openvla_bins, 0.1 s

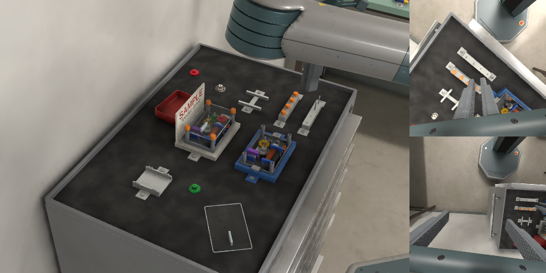R 419 -550 1318, -3 75 66, -53 55 -65, 128. L 241 -123 1292, -3 75 65, 37 62 -69, 13. Base. Camera 858, 3 -75 -66

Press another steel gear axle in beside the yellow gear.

128 128 128 128 128 128 255 134 129 137 128 114 116 26 128 128 128
